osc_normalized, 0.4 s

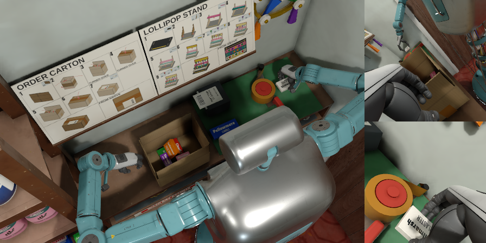R 419 -432 103, -3 0 -100, 100 1 -3, 45, tips 15 16 124, 21 76 125, 4 76 125. L 335 338 212, 0 -7 -100, -3 100 -7, 24, tips 15 -27 124, 21 -66 125, 4 -66 125. Base. Camera -220 329 1648, 40 -16 -90, -46 -89 -5

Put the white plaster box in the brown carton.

[-0.058, 0.679, 0.252, -0.005, 0.000, 0.462, 0.38, -0.001, -0.010, 0.005, 0.001, 0.007, -0.001, 0.000, 0.000, 0.000, 0.000, 0.000, 0.000, 0.000, 0.000, 0.000, 0.50, 0.000, 0.000, 0.000, 0.000, 0.000, 0.000, 0.000, 0.000, 0.000, 0.000, 0.000, 0.000]
